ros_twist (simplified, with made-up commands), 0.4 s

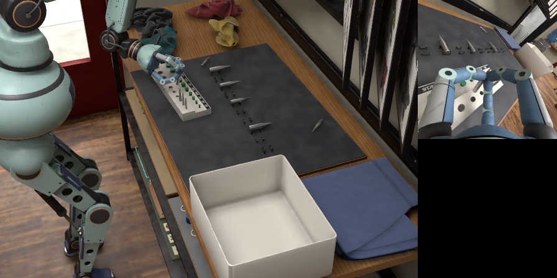R 401 -115 112, 64 -72 -27, -73 -68 7, 0, tips 0 -11 132, 6 4 132, -4 4 132. Base. Camera -51 -1704 1151, 25 74 -62, 94 -34 -3

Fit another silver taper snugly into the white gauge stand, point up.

twist: {linear: {x: -0.050, y: -0.042, z: -0.001}, angular: {x: -0.34, y: -0.54, z: -0.16}}
gripper: {position: 0.007}
thumb: {thumb_x: 0.000, thumb_y: 0.000, thumb_z: 0.000}
index: {index_x: 0.000, index_y: 0.000, index_z: 0.000}
middle: {middle_x: 0.000, middle_y: 0.000, middle_z: 0.000}
cmd_vel: {linear: {x: 0.000, y: 0.000}, angular: {z: 0.000}}
